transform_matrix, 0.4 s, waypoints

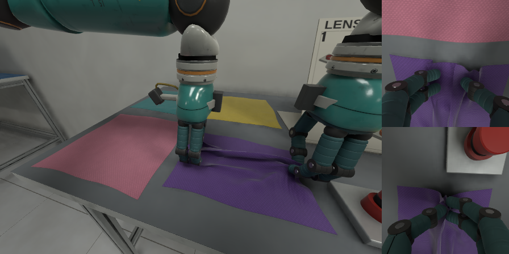R 397 -93 36, -1 0 -100, -99 -15 1, 0, tips 0 -7 143, 12 9 146, -12 7 144. L 385 93 17, 0 0 -100, 100 4 0, 29, tips 0 31 146, 12 -15 147, -12 -14 147. Base. Head 20 32. Camera 189 31 208, 80 29 -53, 34 -94 0
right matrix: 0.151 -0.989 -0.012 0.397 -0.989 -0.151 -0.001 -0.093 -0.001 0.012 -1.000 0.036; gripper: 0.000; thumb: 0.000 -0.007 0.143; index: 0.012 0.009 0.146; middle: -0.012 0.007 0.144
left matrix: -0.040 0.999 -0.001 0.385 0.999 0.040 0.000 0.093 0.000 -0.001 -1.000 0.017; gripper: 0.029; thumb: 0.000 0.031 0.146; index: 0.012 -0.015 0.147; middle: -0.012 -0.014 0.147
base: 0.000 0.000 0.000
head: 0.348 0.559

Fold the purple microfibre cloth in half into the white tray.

right matrix: 0.151 -0.989 -0.011 0.397 -0.989 -0.151 -0.001 -0.094 0.000 0.011 -1.000 0.036; thumb: 0.000 0.002 0.139; index: 0.012 -0.001 0.142; middle: -0.012 0.000 0.141
left matrix: -0.037 0.999 -0.017 0.378 0.999 0.037 0.000 0.092 0.000 -0.017 -1.000 0.013; gripper: 0.011; thumb: 0.000 0.032 0.145; index: 0.012 -0.007 0.147; middle: -0.012 -0.006 0.147
head: 0.346 0.558
